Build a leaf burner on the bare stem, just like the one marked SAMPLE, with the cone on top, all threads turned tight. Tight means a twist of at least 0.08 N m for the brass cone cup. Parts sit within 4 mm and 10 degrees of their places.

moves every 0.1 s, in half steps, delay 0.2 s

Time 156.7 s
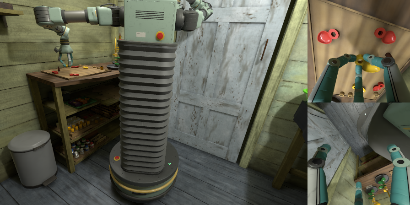C523 R534487557500600500400500508142t500418647i571541647m429541647e594454583 L341560559500600500404500473021t500522646i513493646m484491646e354486491

L579398580499474502500t500492497i490505495m511506495
L581398584500470500500
L581400584500468500500
L582400582501466498500
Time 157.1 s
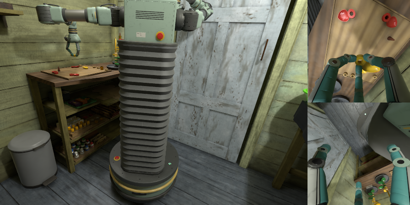C523 R534487557500600500400500508142t500418647i571541647m429541647e594454583 L353541573499600500408499460020t500521646i513493646m484491646e352483500

L584400584500466500500
L584400584500468500500
L584400584500468500500
L584400584501468498500
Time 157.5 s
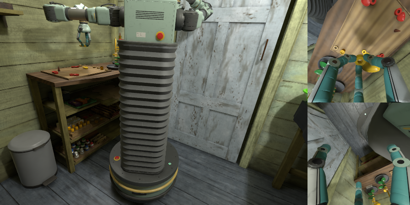C523 R534487557500600500400500508142t500418647i571541647m429541647e594454583 L368523589499600500419499442020t500521646i513493646m484491646e350478519

L583402585501466498500e535452626
L588410588500466500500
L592422593500466500500
L599442598500468500500e568448623
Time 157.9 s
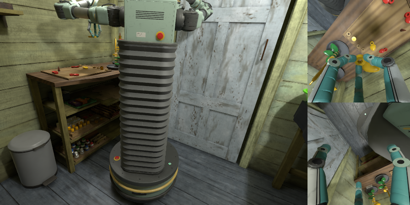C523 R534487557500600500400500508142t500418647i571541647m429541647e593454583 L384505605500600500433500426020t500521646i513493646m484491646e355472542

L602458600500472500500e575458616
L599476598502478501500e581468610
L592488589503484499500
L576496574503490499500
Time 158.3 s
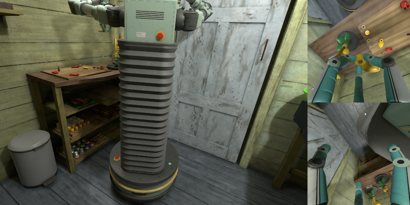C523 R534487558500600500400500508142t500418647i571541647m429541647e593454584 L402495624500600499449499414020t500521646i513493646m484491646e366462565

L561496557
L536496533
hold
L503498499
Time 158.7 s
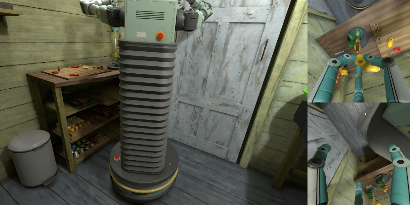C523 R535487558500600500400500508142t500418647i571541647m429541647e593454584 L414495636500600499454499411020t500521646i513493646m484491646e379459579

Li492505496m511506494
hold
L501500498
L501512498501504503500t500493498i493504497m509505496
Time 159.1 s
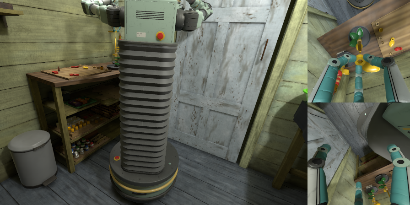C523 R534487557500600500400500508142t500418647i571541647m429541647e593454584 L416495638500600500454500411020t500521646i513493646m484491646e381459581

L499526497502508504500t500495498i494503498m507504497
L501540496502508504500
L501548496
L501552496i494503497m507505496
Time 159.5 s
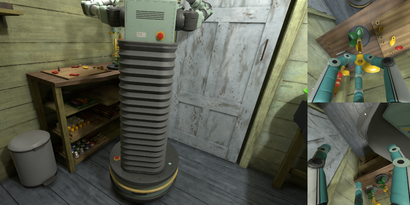C523 R535487557500600500400500508142t500418647i571541647m429541647e593454584 L416498638498600501452500413021t500521646i513493646m484491646e381460581

L502552497
L502552497
L501550498
L501552498
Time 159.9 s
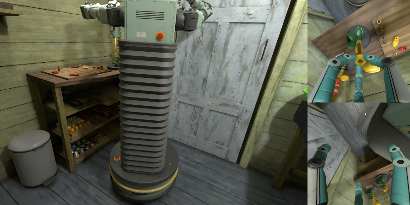C523 R534487557500600500400500508142t500418647i571541647m429541647e593454584 L416507638498600501451500413021t500522646i513493646m484491646e379467581

L502550497
L502544497
L502536497
L502526497
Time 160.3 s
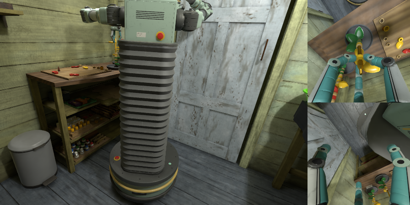C523 R534487557500600500400500508142t500418647i571541647m429541647e593454584 L416518638498600501451500413021t500522646i513492646m484491646e378473581

L502518497
L502512497
L502510497
L502510497
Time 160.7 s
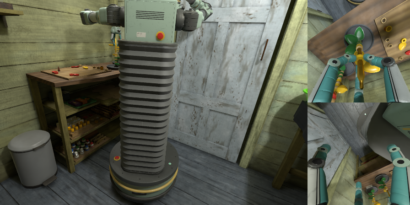C523 R534487558500600500400500508142t500418647i571541647m429541647e593454584 L416524638498600501451500413021t500522646i513492646m484491646e377477580

L502510497
L502508497
L502508497
hold
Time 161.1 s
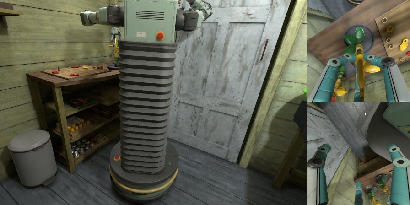C523 R534487557500600500400500508142t500418647i571541647m429541647e593454584 L416526638498600501451500413021t500522646i513492646m484491646e377478580

hold
hold
Lt500496498i496503498m506503497
Lt500499499i499501499m502501499
Lt500501500i501500500m499500500
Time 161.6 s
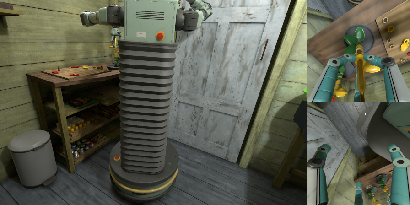C523 R534487557500600500400500508142t500418647i571541647m429541647e593454584 L416528638498600501451500413021t500522646i513492646m484491646e377479580

Lt500502500i502499500m498499500
Lt500503500i503498500m497498500
Lt500504500i504498500m497498500
Lt500502500
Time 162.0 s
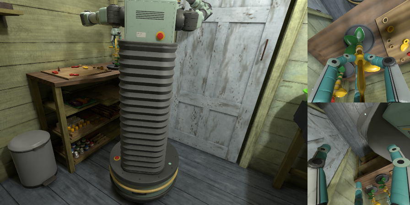C523 R534487557500600500400500508142t500418647i571541647m429541647e593454584 L416528638498600501451500413025t500523646i514492646m481490647e377479580

Li506497500m497498500
L501492498
L501468498
L501440498
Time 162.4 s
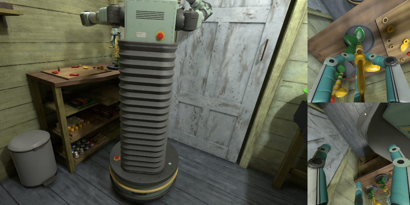C523 R534487557500600500400500508142t500418647i571541647m429541647e593454584 L416528638498600501451500413033t500526646i519489646m478488647e377479580

L502412497t500500501i501499501
L501398496
L495392492
L484398485
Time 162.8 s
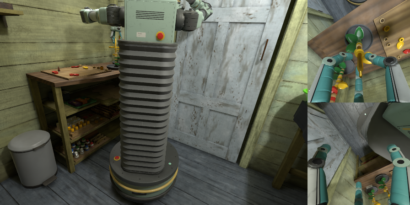C523 R534487557500600500400500508142t500418647i571541647m429541647e593454584 L416517638498600501451500413036t500526647i522487646m477487647e377474580

L454418468
L422446447
L395482431
L383518423
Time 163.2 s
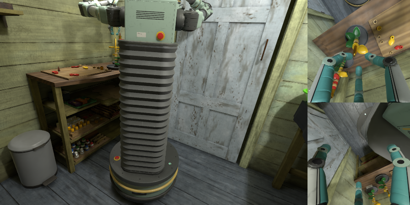C523 R535487558500600500400500508142t500418647i571541647m429541647e593454584 L410500635498600501451500413036t500526647i522487647m477487647e377463578

L393564430
L413604443498500499500
L441632459
L461644472498500499500
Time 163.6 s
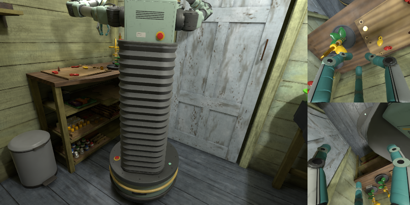C523 R534487557500600500400500508142t500418647i571541647m429541647e593454584 L390506622498600501451500413036t500526647i522487647m477487647e364466562

L474650481
L480652482
L484644485
L485632486501500498500e499532494
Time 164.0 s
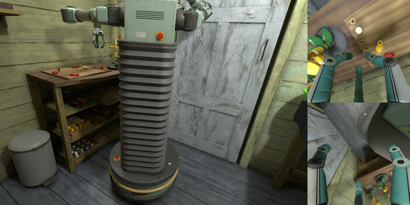C523 R534487558500600500400500508142t500418647i571541647m429541647e593454583 L382533617499600500450500413036t500526647i522487647m477487647e358477552

L488610490
L491586492
L495550492500500500500
L499520494
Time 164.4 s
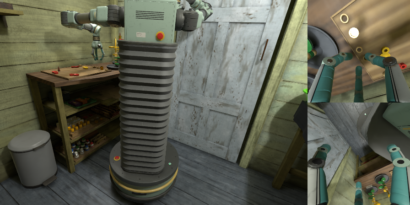C523 R534487557500600500400500508142t500418647i571541647m429541647e593454584 L379557615500600500451500413036t500526647i522487647m477487647e357484549

hold
hold
hold
L503512499
L503528499
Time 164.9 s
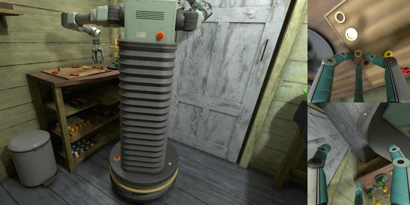C523 R534487557500600500400500508142t500418647i571541647m429541647e593454583 L378562615500600500451500413036t500526647i522487647m477487647e357486550

L503542499
L503542499
L503536499
L504528498
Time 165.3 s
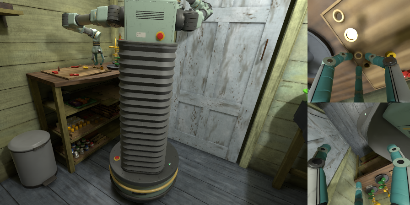C523 R534487557500600500400500508142t500418647i571541647m429541647e593454583 L379567615500600500451500413036t500526647i522487647m477487647e358488550

L502516497
hold
hold
hold
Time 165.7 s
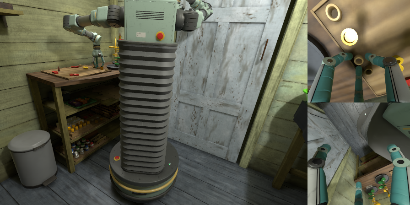C523 R534487557500600500400500508142t500418647i571541647m429541647e593454583 L379573615500600500450500413036t500526647i522487647m477487647e359490552

Lt500495500i496503500m504502500
Lt500494500i495503500
Lt500494500i495503500m504502500
Lt500494500i495503500m505502500
Lt500494500i495503500m504502500
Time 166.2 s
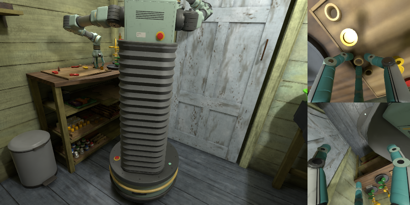C523 R534487557500600500400500508142t500418647i571541647m429541647e593454584 L379573615500600500451500413032t500524647i521488647m479488647e359490552

Lt500499500i499501500m502501500
Lt500496498i495503497m504503498
Lt500493496i490506494m509505495
Lt500490495i487507493m512507494
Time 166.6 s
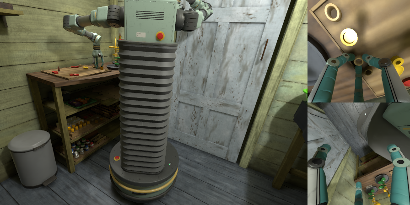C523 R534487557500600500400500508142t500418647i571541647m429541647e593454584 L379573615500600500451500413023t500518648i517490648m482489647e359490552

Li489507494
Lm510506495
hold
hold
